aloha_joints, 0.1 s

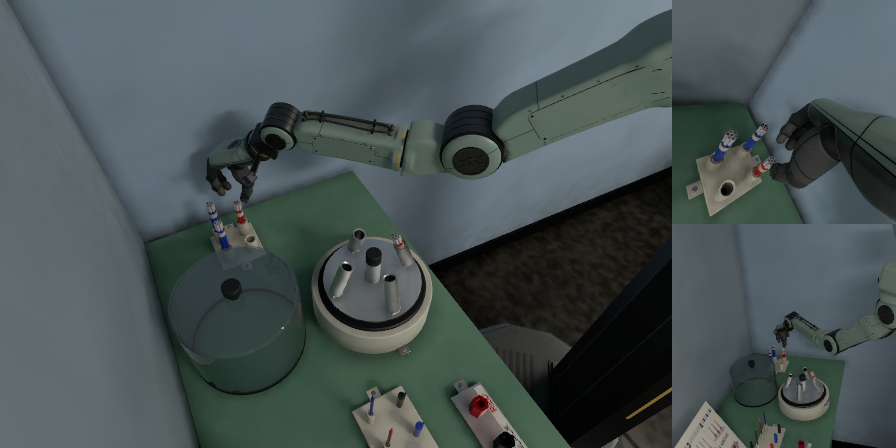R joints 0 43 50 -11 -51 16, 873 -7 955, 10 -2 -99, 97 -21 10, 35, tips 19 29 149, 31 83 150, 8 83 150, -13 48 79. Torso joints 752. Base. Camera 448 626 1669, 18 -63 -76, -97 -26 -2
[-0.007, 0.746, 0.866, -0.193, -0.884, 0.287, 0.30, 0.019, 0.029, 0.149, 0.031, 0.083, 0.150, 0.008, 0.083, 0.150, -0.013, 0.048, 0.079, 0.752, 0.000, 0.000, 0.000]

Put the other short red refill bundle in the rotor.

[-0.007, 0.750, 0.834, -0.196, -0.858, 0.293, 0.23, 0.019, 0.036, 0.149, 0.031, 0.078, 0.150, 0.008, 0.077, 0.150, -0.013, 0.048, 0.079, 0.752, 0.000, 0.000, 0.000]
